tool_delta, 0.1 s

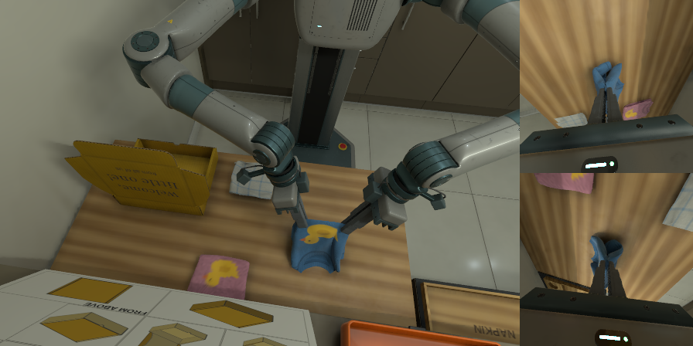R 110 702 292, 33 92 -23, 13 19 97, 7. L 221 703 276, -38 92 -12, -14 -18 -97, 5. Base. Camera 835, 1 85 52, 100 -1 0

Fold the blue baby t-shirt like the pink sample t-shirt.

R502522507506500497501 L502478506493499502497 B500500500
